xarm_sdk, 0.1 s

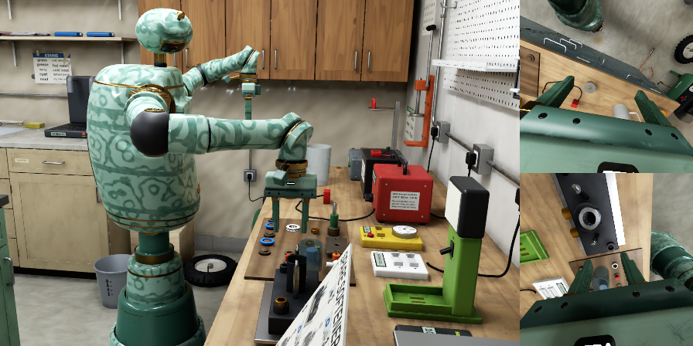R 390 -469 164, 0 -1 -100, -99 14 -1, 50. L 309 341 310, 0 0 -100, 0 100 0, 110. Base. Camera 276 -1489 542, 4 97 -24, 100 -4 1
right.set_servo_cartesian([389.9, -469.4, 163.8, -179.7, -0.4, -98.3])
right.set_gripper_position(389)
left.set_servo_cartesian([309.1, 340.7, 309.7, 179.9, -0.1, -179.9])
left.set_gripper_position(850)
base.move(0.0, 0.0, 0.0)

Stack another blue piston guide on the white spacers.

right.set_servo_cartesian([383.5, -414.7, 150.1, -179.8, -0.3, -98.3])
right.set_gripper_position(412)
left.set_servo_cartesian([309.1, 340.9, 309.7, 180.0, 0.0, -179.9])
base.move(0.0, -0.2, 0.0)
